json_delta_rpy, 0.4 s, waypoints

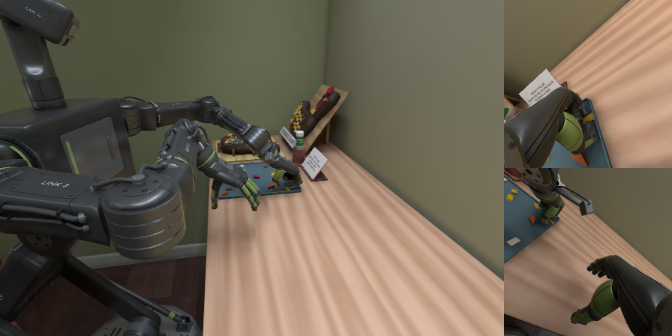R 400 70 87, -1 0 -100, 98 20 -1, 88, tips 15 -5 124, 21 98 125, 4 98 126, -12 99 122, -28 99 105. L 541 301 0, -1 1 -100, -95 -31 0, 3, tips 18 -33 107, 18 -59 108, 6 -43 74, -10 -40 66, -22 -39 59. Base. Camera 538 -524 461, -13 90 -41, 99 13 -4

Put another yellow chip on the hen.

{"right": {"position": {"x": 0.2, "y": 0.1, "z": -0.2}, "thumb": {"thumb_x": 0.1, "thumb_y": -0.3, "thumb_z": 0.0}, "index": {"index_x": -0.1, "index_y": -0.4, "index_z": -0.2}, "middle": {"middle_x": 0.0, "middle_y": 0.8, "middle_z": -0.5}, "ring": {"ring_x": 0.0, "ring_y": -0.2, "ring_z": 0.0}, "little": {"little_x": 0.1, "little_y": 0.9, "little_z": -0.1}}, "left": {"position": {"x": -2.9, "y": 5.1, "z": 11.7}, "rotation": {"roll": 0.0, "pitch": 0.1, "yaw": 0.0}, "grip": 0.00, "thumb": {"thumb_x": 0.0, "thumb_y": -3.5, "thumb_z": -1.6}, "index": {"index_x": 0.2, "index_y": 2.3, "index_z": -2.0}, "middle": {"middle_x": 0.1, "middle_y": -0.1, "middle_z": -5.2}, "ring": {"ring_x": 0.1, "ring_y": 0.0, "ring_z": -5.0}, "little": {"little_x": 1.1, "little_y": 0.0, "little_z": -3.3}}, "base": {"forward": 0.0, "left": -0.1, "turn_left": 0.0}}
